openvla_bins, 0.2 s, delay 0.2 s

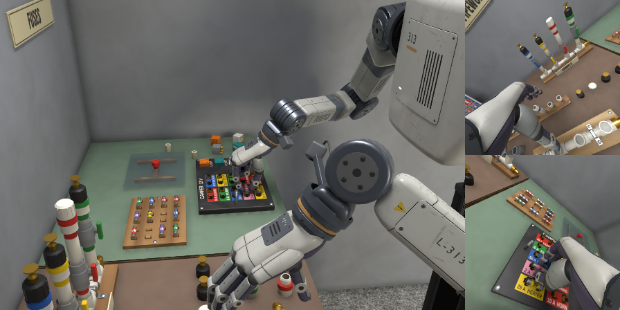R 36 85 1135, 0 89 45, -100 2 -4, 5, tips 16 32 124, 17 59 126, 7 45 63, -10 42 56, -22 42 51. L 38 189 564, 0 89 45, 99 -5 10, 96, tips 15 12 123, 21 -106 124, 4 -106 125, -13 -107 122, -28 -104 102. Base. Camera 629, 0 -89 -46

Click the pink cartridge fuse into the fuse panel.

128 121 125 129 129 126 0 128 131 129 128 123 128 127 127 132 128 127 131 129 126 133 128 128 128 128 128 128 255 128 128 128 128 128 128 128 128 128 128 128 128 128 128 128 128 128 128
